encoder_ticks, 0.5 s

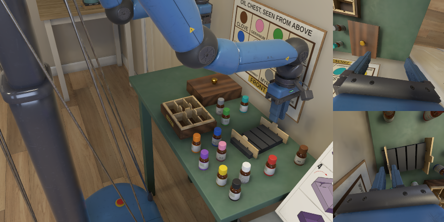R joints -2 24 59 0 -83 -95, 573 -197 80, 0 0 -100, -99 -13 0, 20. L joints 2 13 99 0 -112 -2, 505 231 210, 0 0 -100, 0 100 0, 94. Torso joints 831. Base. Camera -34 -762 657, 30 75 -59, 92 -38 -1
2022,2322,2720,2046,1102,963,20,2071,2194,3175,2048,774,2025,94,831,0,0,2048

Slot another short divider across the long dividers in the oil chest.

2023,2357,2579,2052,1208,966,0,2071,2194,3176,2048,774,2025,94,831,0,0,2048
